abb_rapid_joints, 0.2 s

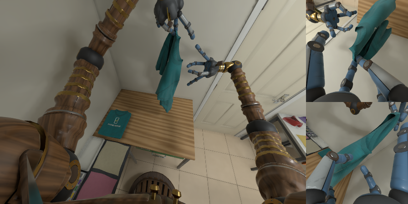R joints 38 60 -51 69 129 -85 19, 793 -122 1477, -10 99 -8, 99 10 1, 40, tips 0 -30 179, 145 0 159, 0 30 179, -143 0 160. L joints 22 91 -46 93 69 -102 25, 793 20 1696, 53 -31 -79, -63 47 -61, 0, tips 0 9 183, 115 0 177, 0 -9 184, -115 0 177. Torso joints 623. Base. Head 11 49. Camera 117 13 1865, 64 12 -76, 18 -98 0
T_ROB_R: MoveAbsJ [37.7,60.0,-51.5,69.0,128.7,-84.9,19.0], vmax, fine, tool0;
T_ROB_R: g_MoveTo 39.7;
T_ROB_R: Set_thumb [0.0,-29.7,178.7];
T_ROB_R: Set_index [144.6,0.0,158.9];
T_ROB_R: Set_middle [0.2,29.7,178.9];
T_ROB_R: Set_ring [-142.9,0.0,160.4];
T_ROB_L: MoveAbsJ [22.2,90.8,-46.4,93.1,68.6,-102.0,25.1], vmax, fine, tool0;
T_ROB_L: g_MoveTo 0.0;
T_ROB_L: Set_thumb [0.0,9.0,182.9];
T_ROB_L: Set_index [115.2,-0.1,177.0];
T_ROB_L: Set_middle [-0.4,-9.5,183.6];
T_ROB_L: Set_ring [-115.3,-0.1,176.7];
Set_torso [623.4];
Set_base [0.0,0.0,0.0];
Set_head [10.6,49.0];

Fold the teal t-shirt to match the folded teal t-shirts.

T_ROB_R: MoveAbsJ [36.3,60.6,-51.3,67.5,128.8,-85.5,18.3], vmax, fine, tool0;
T_ROB_R: g_MoveTo 39.5;
T_ROB_R: Set_thumb [0.0,-29.1,178.2];
T_ROB_R: Set_index [146.7,0.0,157.5];
T_ROB_R: Set_middle [0.2,30.0,179.1];
T_ROB_R: Set_ring [-146.5,0.0,156.9];
T_ROB_L: Set_thumb [0.0,-15.0,169.3];
T_ROB_L: Set_index [115.5,-0.1,177.0];
T_ROB_L: Set_middle [-0.3,22.6,164.8];
T_ROB_L: Set_ring [-115.1,-0.1,176.8];
Set_base [0.1,-0.1,0.0];
